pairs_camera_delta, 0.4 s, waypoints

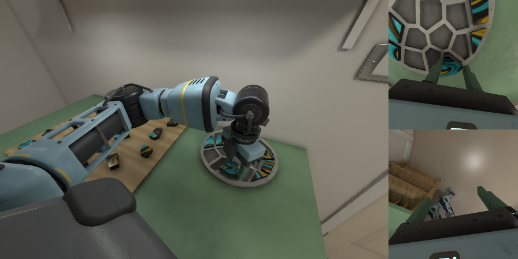R 459 378 -27, -1 79 61, 34 58 -74, 110. L 122 112 447, 0 79 62, 41 56 -72, 50. Base. Head 40 38. Camera 424, 0 -79 -61

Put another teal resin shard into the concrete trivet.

R: position x=+0 y=+0 z=+0 | L: position x=-1 y=+3 z=+3 grip=-8 | base forward=+0 left=+0 turn_left=+0.0
